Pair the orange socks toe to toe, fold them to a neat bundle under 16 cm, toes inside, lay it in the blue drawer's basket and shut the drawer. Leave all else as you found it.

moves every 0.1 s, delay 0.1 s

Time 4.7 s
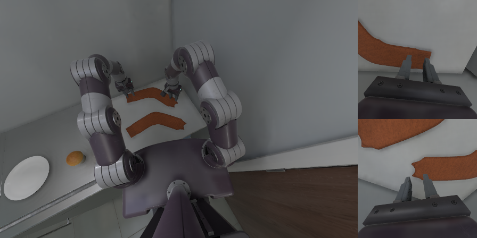C565 R491671372501600499412501547032e512560329 L413671381500600501406500467032e429570325

R492509507501510501500 L484508514502500501500
L494502505
L499498500
hold
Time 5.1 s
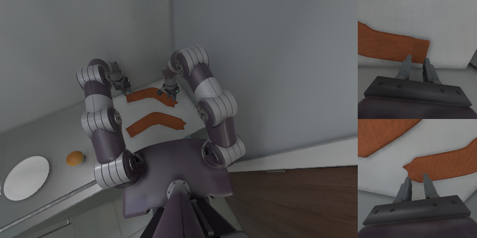C565 R488674375500600500418500557032e509565331 L407674386499600503406500467032e425580328

hold
hold
hold
R501499500
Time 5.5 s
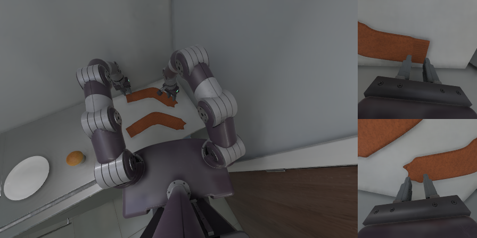C565 R488674375500600500418500557032e509565331 L407674386499600503406500467032e425580328

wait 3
R501504499 L501505498
R501512499 L500516497499499500500
R502519499500501500500 L500524495498498499500
R502522499 L499526495498498499500
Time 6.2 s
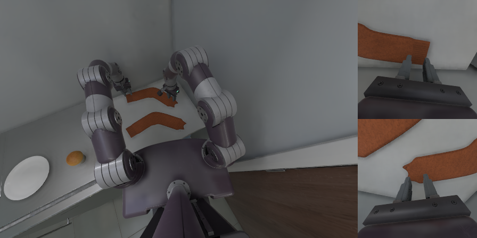C564 R488676375500600500418500557032e509567332 L406677386499600503406500466032e425582329

R502521498500501500500 L500521496498498499500
R502520498 L501511497499499500500
R502515499 L501505497
R502509499 L501504497
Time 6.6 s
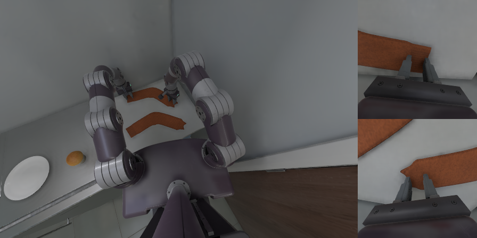C565 R488686375500600500419500558032e508573335 L406685385500600500407500464032e424588330

L501503498
R502505499
R502503499
hold
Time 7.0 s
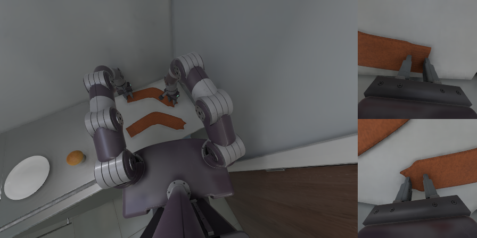C564 R488686375499600500419499558032e508574336 L406685385500600500407500464032e424588331

R501502499 L501502498
hold
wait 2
R500502499500500500492 L503502499500500500492
R498502501 L505502500
